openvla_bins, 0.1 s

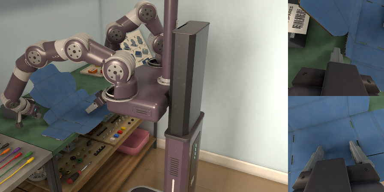R -277 60 1483, -66 46 59, 44 -40 81, 79. L -526 100 1345, 16 39 91, 96 13 -23, 0. Base. Camera 731, 0 -90 -44

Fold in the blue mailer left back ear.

128 128 128 128 128 128 214 138 127 123 123 122 126 0 128 128 128
